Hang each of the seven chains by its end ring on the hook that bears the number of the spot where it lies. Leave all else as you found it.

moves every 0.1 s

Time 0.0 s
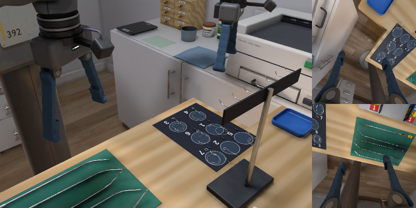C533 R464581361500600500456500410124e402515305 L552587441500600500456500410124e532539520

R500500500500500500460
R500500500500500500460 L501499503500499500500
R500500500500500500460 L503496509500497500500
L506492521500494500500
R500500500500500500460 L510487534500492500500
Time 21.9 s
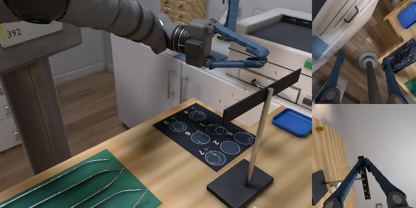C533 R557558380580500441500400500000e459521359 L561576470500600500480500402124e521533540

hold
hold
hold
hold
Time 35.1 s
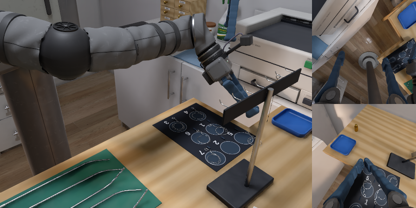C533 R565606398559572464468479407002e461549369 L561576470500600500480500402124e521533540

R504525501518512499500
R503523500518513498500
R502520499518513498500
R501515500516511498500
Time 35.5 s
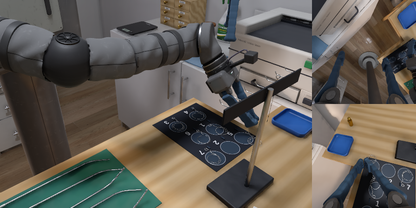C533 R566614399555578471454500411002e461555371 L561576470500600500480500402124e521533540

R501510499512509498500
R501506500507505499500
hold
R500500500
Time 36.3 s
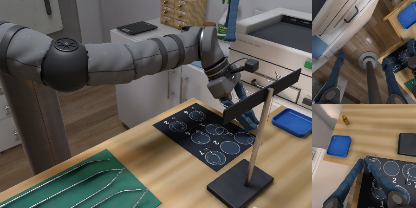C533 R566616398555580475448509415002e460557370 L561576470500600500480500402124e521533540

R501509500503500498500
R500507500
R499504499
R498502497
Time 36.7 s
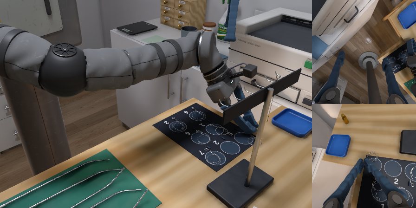C533 R566618398556579477449512415002e459559369 L561576470500600500480500402124e521533540

R498502495498500501500
R497502494497500502500
R497503494495500503500e502495504
R497502495495500503500
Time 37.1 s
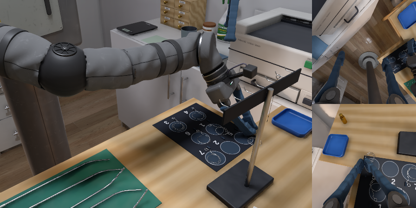C533 R565619397555580474449507415001e459558368 L561576470500600500480500402124e521533540

R498502496496500503500
hold
hold
hold
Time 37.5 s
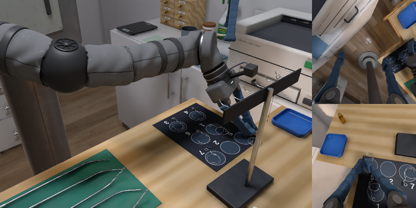C533 R565618396553580472448504414000e460557370 L560576470500600500480500402124e521533540

hold
R500504500
R500506500
hold
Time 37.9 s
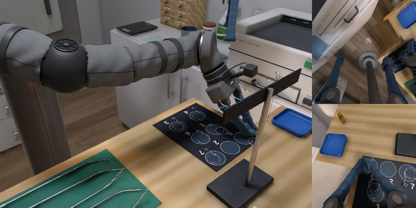C533 R564619396553580472448504414001e460557370 L560576470500600500480500402124e521533540

R500504500
R500498500
R499489500499500500500
R497477500496499500500
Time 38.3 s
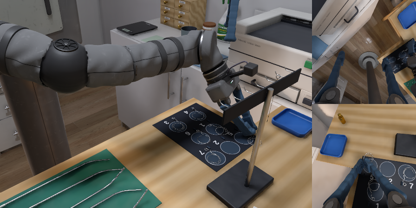C533 R564617396553580471448503414000e460557369 L561576470500600500480500402124e521533540

R496467501491497501500
R494463499486494502500
R492462498481492503500
R490462495479492503500e504477501
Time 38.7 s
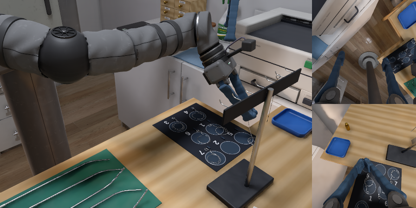C533 R562604395554575462455487412000e461551368 L561576470500600500480500402124e521533540

R489463493478492503500e504476500
R488464491478492504500
R486465490478492504500
R485466488478492504500
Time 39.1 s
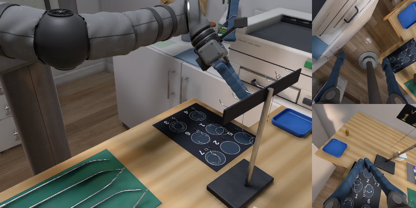C533 R557591392556565449465462414000e462543367 L561576470500600500480500402124e521533540

R484466487478492503500
R483468484478492503500
R483469483478492503500
R482470481478492504500
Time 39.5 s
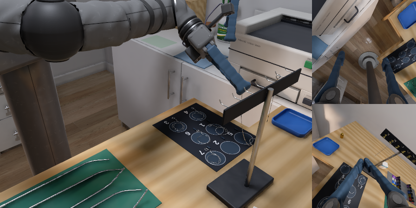C533 R551580387561551439475439424000e461537362 L561576470500600500480500402124e521533540

R482471480478493504500e494479483
R482472479478493503500e492478482
R482473478478492503500
R482475476478492503500
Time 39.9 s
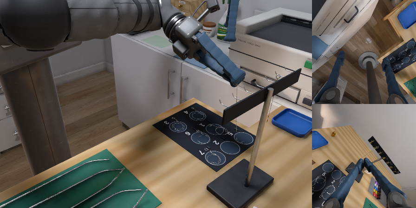C533 R545570379566536434485420441000e458530355 L561576470500600500480500402124e521533540

R482476474478492504500
R484478473478492503500
R485480471478492503500
R488482469478492503500
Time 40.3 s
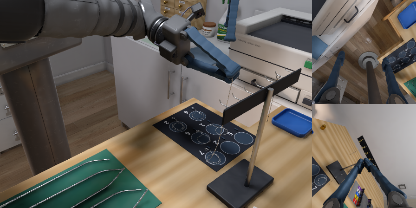C533 R539562369572520434493407464000e453523345 L561576470500600500480500402124e521533540

R492484467478493503500e482479478
R498488469478492503500e484479483
R503492472478492503500e487481488
R506496479481493503500
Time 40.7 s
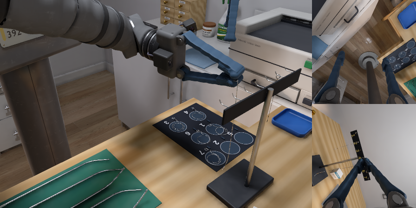C533 R539558359578505438498401490000e447516339 L561576470500600500480500402124e521533540

R506498487486495503500
R504499493492497502500
hold
hold
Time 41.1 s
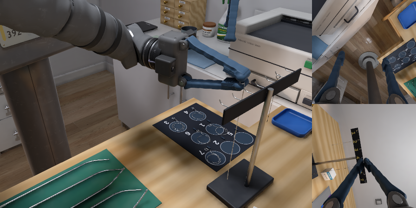C533 R540558356580501440500400500000e446514338 L561576470500600500480500402124e521533540

hold
hold
hold
hold
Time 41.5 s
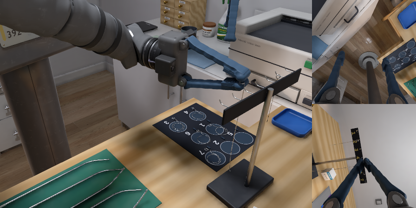C533 R540558356580501440500400499000e446514338 L561576470500600500480500402124e521533540

hold
hold
hold
hold
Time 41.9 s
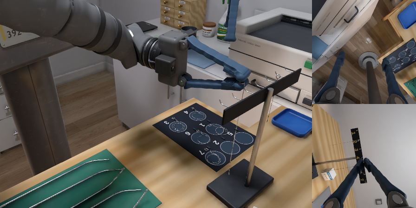C533 R540558356580501440500400499000e446514338 L561576470500600500480500402124e521533540

hold
hold
hold
hold
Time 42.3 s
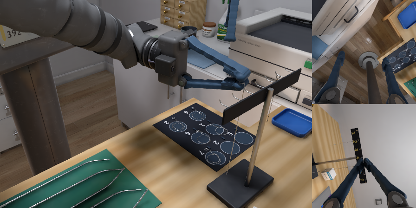C533 R540558356580501440500400499000e446514338 L561576470500600500480500402124e521533540

hold
hold
hold
hold
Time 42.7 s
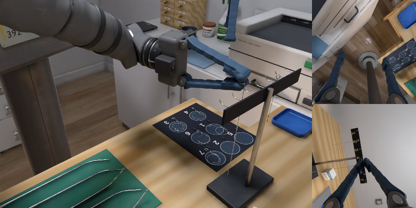C533 R540558356580501440500400499000e446514338 L561576470500600500480500402124e521533540

hold
hold
hold
hold
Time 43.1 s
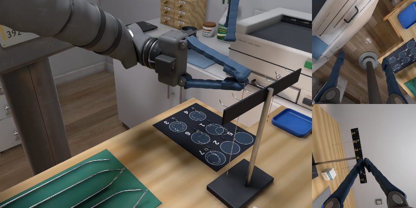C533 R540558356580501440500400499000e446514338 L561576470500600500480500402124e521533540

hold
hold
hold
hold
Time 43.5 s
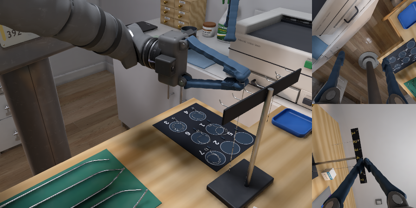C533 R540558356580501440500400499000e446514338 L561576470500600500480500402124e521533540

hold
hold
hold
hold
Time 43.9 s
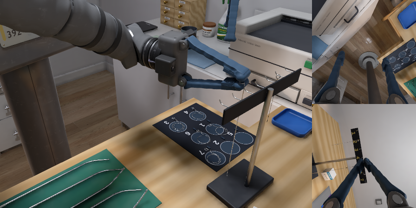C533 R540558356580501440500400499000e446514338 L561576470500600500480500402124e521533540

hold
hold
hold
hold
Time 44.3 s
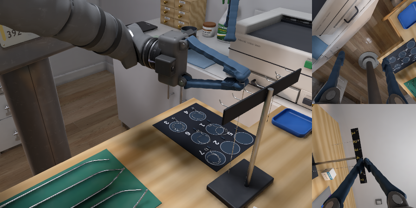C533 R540558356580501440500400499000e446514338 L561576470500600500480500402124e521533540

hold
hold
hold
hold
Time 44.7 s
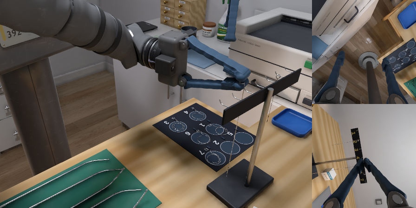C533 R540558356580501440500400499000e446514338 L561576470500600500480500402124e521533540

hold
hold
hold
hold
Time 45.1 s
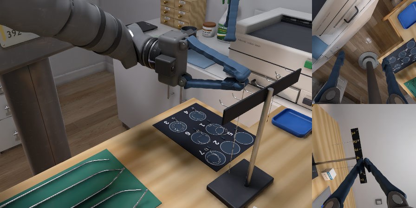C533 R540558356580501440500400499000e446514338 L561576470500600500480500402124e521533540

hold
hold
hold
hold
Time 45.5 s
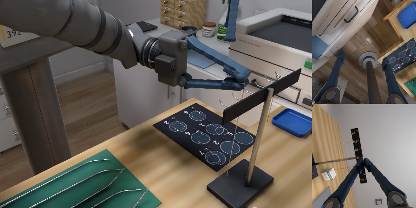C533 R540558356580501440500400499000e446514338 L561576470500600500480500402124e521533540

hold
hold
hold
hold
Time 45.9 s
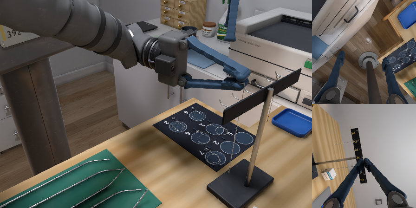C533 R540558356580501440500400499000e446514338 L561576470500600500480500402124e521533540

hold
R500500498499500499500
R500501497
R500501496
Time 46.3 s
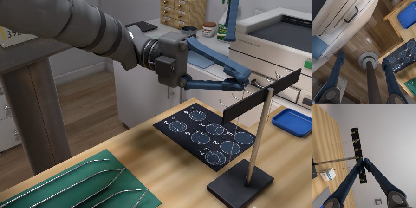C533 R540558356580500440500400500000e446514337 L561576470500600500480500402124e521533540

R501501496
R501501497
R501502498
R501502499
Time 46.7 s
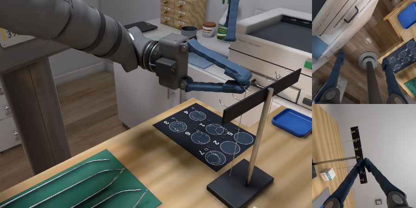C533 R541558355580500440500400500000e445514337 L561576470500600500480500402124e521533540

R501502499
R500502499
R500503499
hold
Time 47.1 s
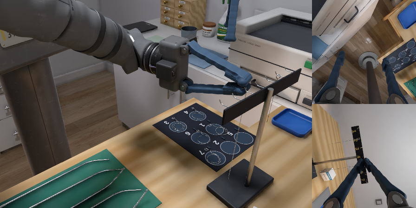C533 R541559354580499440499400500000e445515337 L561576470500600500480500402124e521533540

hold
hold
hold
hold
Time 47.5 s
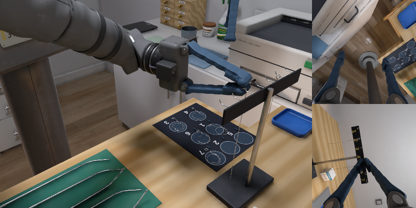C533 R541559354580499440499400500000e445515337 L561576470500600500480500402124e521533540

hold
hold
hold
hold
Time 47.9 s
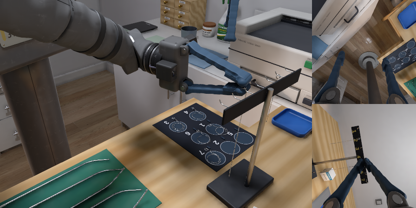C533 R541559354580499440499400500000e445515337 L561576470500600500480500402124e521533540

hold
hold
hold
hold
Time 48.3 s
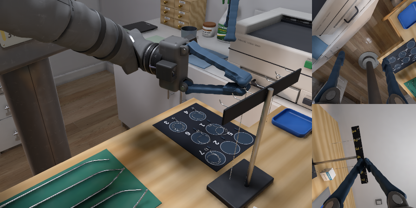C533 R541559354580499440499400500000e446515337 L561576470500600500480500402124e521533540

hold
R500501500500500500507
hold
hold
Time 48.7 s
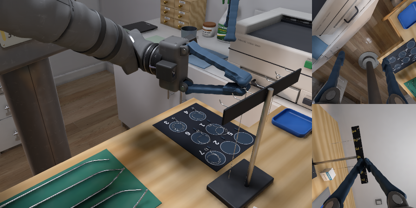C533 R541559354580499440499400501000e446515337 L561576470500600500480500402124e521533540

hold
hold
hold
hold
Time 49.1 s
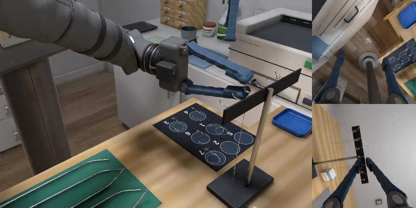C533 R541559354580499440499400500013e446515337 L561576470500600500480500402124e521533540

hold
R500500500
R500502501
R499504502
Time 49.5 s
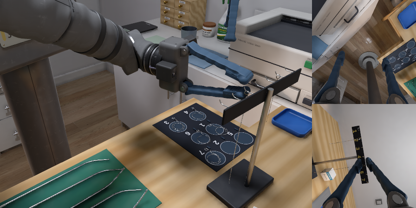C533 R541560354580499440499400500013e446515337 L561576470500600500480500402124e521533540

R498508503
R497510505
R496511508e504507504
R494510512
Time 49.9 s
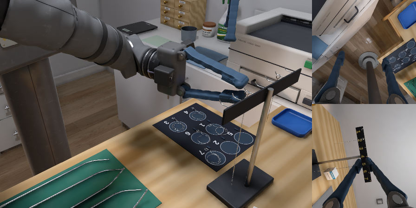C533 R540563357580499440499400500013e447518337 L561576470500600500480500402124e521533540

R492509515
R492506514
R495503510
hold
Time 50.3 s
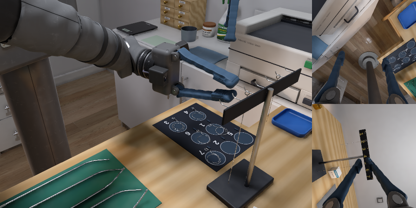C533 R537565361580499440499400500013e448521339 L561576470500600500480500402124e521533540

R500501501
hold
hold
hold
